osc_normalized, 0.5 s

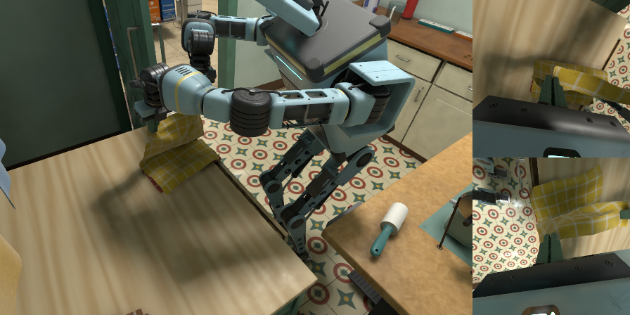R 440 -135 367, 15 10 -98, 90 40 18, 2. L 611 -63 342, 15 -20 -97, -92 -39 -6, 3. Base. Camera 670 791 974, -29 -68 -68, -93 36 4

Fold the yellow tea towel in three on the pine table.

[-0.089, 0.194, -0.144, 0.059, 0.054, 0.024, 0.93, -0.072, 0.194, -0.138, 0.109, 0.093, -0.006, 0.90, 0.000, 0.000, 0.000]
